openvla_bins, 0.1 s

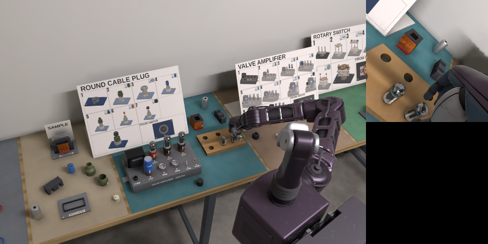R 212 51 1548, -3 72 69, -37 -65 66, 20, tips 13 17 104, 12 62 105, 5 37 62, -8 34 56, -18 33 50. Base. Camera 1162, 4 -72 -69

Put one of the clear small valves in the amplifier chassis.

128 130 130 128 128 128 41 128 128 128 128 128 128 128 128 128 128 128 128 128 128 128 128 128 128
